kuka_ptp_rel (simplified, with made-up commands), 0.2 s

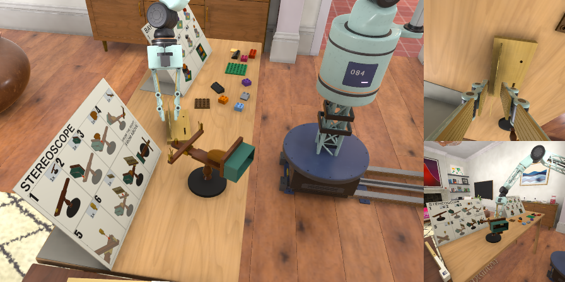R joints 64 58 85 47 42 -116, 586 -759 70, 48 13 -87, -26 97 0, 31. Torso joints 153. Camera 1550 -472 822, -74 -10 -66, -15 99 2

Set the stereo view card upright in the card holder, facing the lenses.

PTP_REL {A1 0.00, A2 0.02, A3 0.02, A4 -0.08, A5 0.04, A6 0.04}
GRIP(0.5)
